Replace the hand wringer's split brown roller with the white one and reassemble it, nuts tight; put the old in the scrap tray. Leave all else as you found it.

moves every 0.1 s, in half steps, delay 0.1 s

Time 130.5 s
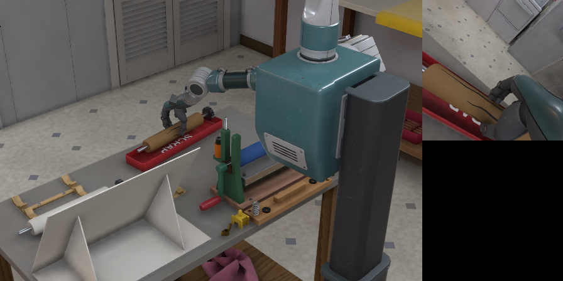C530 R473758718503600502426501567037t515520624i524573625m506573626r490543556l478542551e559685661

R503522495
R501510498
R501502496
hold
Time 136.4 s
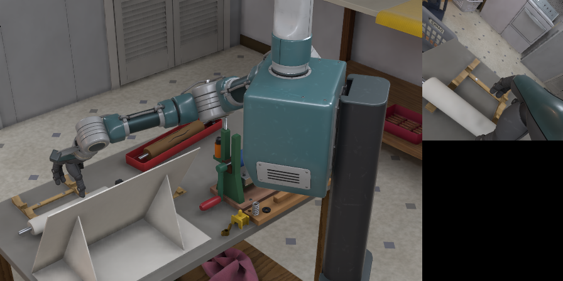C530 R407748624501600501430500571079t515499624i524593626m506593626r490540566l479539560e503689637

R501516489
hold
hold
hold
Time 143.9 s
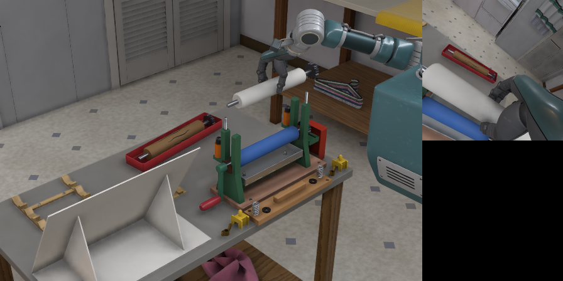C530 R544693666500600500436500577036t516521625i523573626m507573625r490543556l478542551e640667646

hold
hold
hold
R499502496
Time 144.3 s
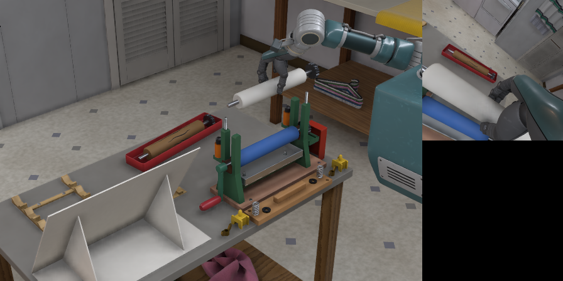C530 R544693666500600500436500577036t516521625i523573626m507573625r490543556l478542551e640667646

R497514495500498500500
R493536496
R489550497500498500500
R491564496500498500500
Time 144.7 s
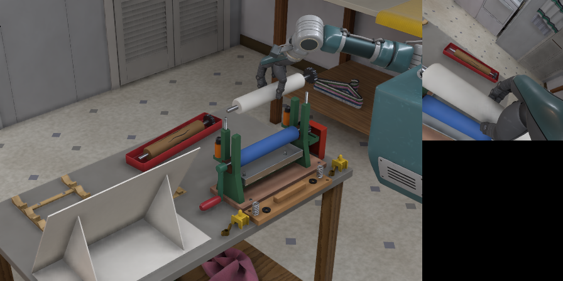C530 R543700666501600500435501576036t516521625i523573626m507573625r490543556l478542551e639670645

R497568495t506551473i497471490m498472488
R501572496
R501570498
R501564498
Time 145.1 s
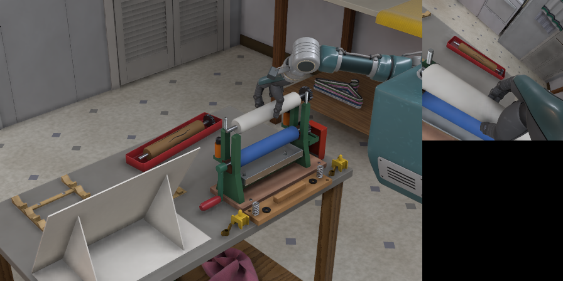C530 R542714666501600500435500576036t515521624i524572626m509573625r490543556l478542551e640675643

R501558496t507551473i497472490m495471487e504518491
R499544496e500512494
R499530496e499510496
R499520496m504476490e499508496
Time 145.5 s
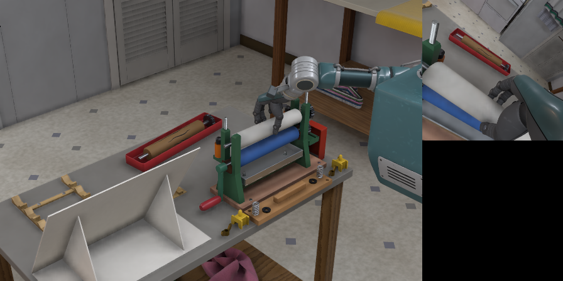C530 R542726666501600500435500576036t516521624i525572626m500571625r490543556l478542551e641679641

R501514496
R501504496
Rt505552473m501474488
hold
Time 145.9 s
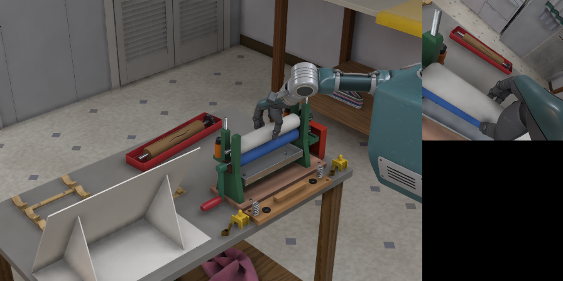C530 R542729666501600500435500576036t517521624i526572626m505572626r490543556l478542551e641681640

R500496498
hold
R500498498t501529491i497486496m501486495
Rt499500500i500499500m500499500
Rt500499500i500501500m500501500
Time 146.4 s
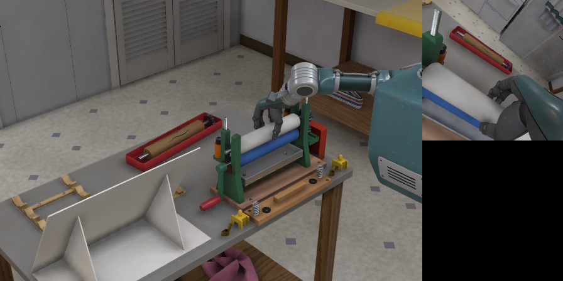C530 R542729666501600500435500576037t517520624i526572626m505572626r490543556l478542551e641681640

Rt500499500i501502500m499501500
R501494496t500500499i500502500m500502500
R501488496t500499500i500503500m500503500
R501472496t500493499i499507499m501508499r500500503l500499501
